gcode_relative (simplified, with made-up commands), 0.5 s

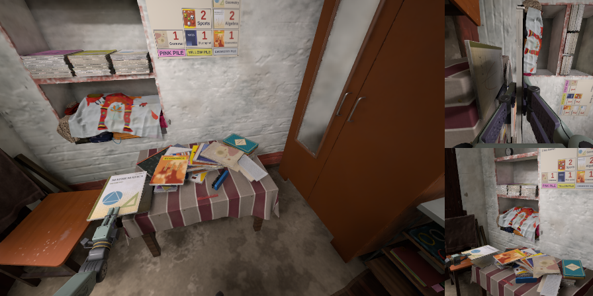R 701 508 111, 98 21 -2, 2 0 100, 9. Base. Head 0 36. Camera 244 0 816, 81 0 -59, 0 -100 0

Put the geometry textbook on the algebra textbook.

G91 G1 X-0.7 Y-1.8 Z-44.4 A0.1 B-0.8 C0.5 S0.0
